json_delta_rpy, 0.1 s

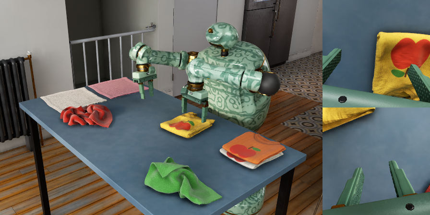R 574 -127 930, -1 17 -99, 100 5 -1, 42. L 536 154 914, 0 -1 -100, -1 -100 1, 110. Base. Camera 1545 1132 1553, -59 -70 -40, -77 64 0

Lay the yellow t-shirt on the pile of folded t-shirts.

{"right": {"position": {"x": -0.6, "y": 9.1, "z": -3.8}}, "left": {"position": {"x": 1.3, "y": -1.5, "z": -0.5}, "rotation": {"roll": -0.9, "pitch": 0.9, "yaw": 7.5}}}
